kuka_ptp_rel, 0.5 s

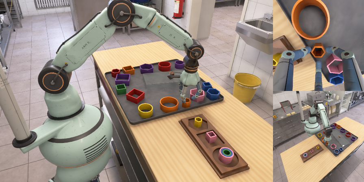R joints 128 49 82 8 55 -53, -382 -467 58, 1 0 -100, 19 -98 0, 47, tips 0 -32 147, 28 16 147, -27 16 147. Torso joints 272. Base. Camera -838 340 705, 58 -59 -56, -72 -70 -1

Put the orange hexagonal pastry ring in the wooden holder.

PTP_REL {A1 -0.20, A2 1.51, A3 0.68, A4 0.27, A5 -2.20, A6 -0.46}
GRIP(22.7)
SET_thumb({thumb_x 0.0, thumb_y 8.2, thumb_z -0.2})
SET_index({index_x -7.3, index_y -4.2, index_z 0.0})
SET_middle({middle_x 5.8, middle_y -4.0, middle_z 0.0})
